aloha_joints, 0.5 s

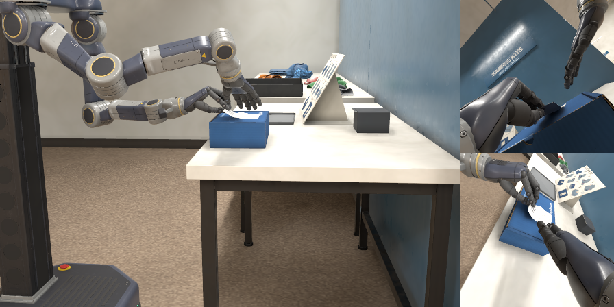R joints 18 67 -44 46 73 -84 -61, 629 -115 882, 0 0 -100, 25 97 0, 29, tips 56 104 74, 26 143 97, 4 153 102, -18 145 97, -40 123 85. L joints 7 5 -36 88 -106 -31 105, 584 60 888, 90 1 -43, -43 0 -90, 0, tips 15 -42 124, 22 -51 126, 3 -54 125, -12 -45 120, -27 -49 109. Torso joints 527. Base. Camera 801 -1540 1090, -12 97 -21, 99 12 -1
[0.114, 0.082, -0.633, 1.537, -1.856, -0.549, 1.839, 0.00, 0.015, -0.042, 0.124, 0.022, -0.051, 0.126, 0.003, -0.054, 0.125, -0.012, -0.045, 0.120, -0.027, -0.049, 0.109, 0.311, 1.161, -0.767, 0.807, 1.275, -1.463, -1.068, 0.30, 0.056, 0.104, 0.074, 0.026, 0.143, 0.097, 0.004, 0.153, 0.102, -0.018, 0.145, 0.097, -0.040, 0.123, 0.085, 0.527, 0.000, 0.000, 0.000]

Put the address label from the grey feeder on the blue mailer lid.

[0.070, 0.107, -0.646, 1.524, -1.776, -0.641, 1.767, 0.00, 0.017, -0.061, 0.116, 0.019, -0.038, 0.121, 0.004, -0.048, 0.122, -0.012, -0.045, 0.120, -0.027, -0.049, 0.109, 0.249, 1.158, -0.796, 0.777, 1.281, -1.388, -1.036, 0.30, 0.056, 0.104, 0.074, 0.026, 0.143, 0.097, 0.004, 0.153, 0.102, -0.018, 0.145, 0.098, -0.040, 0.123, 0.086, 0.528, 0.000, 0.000, 0.000]
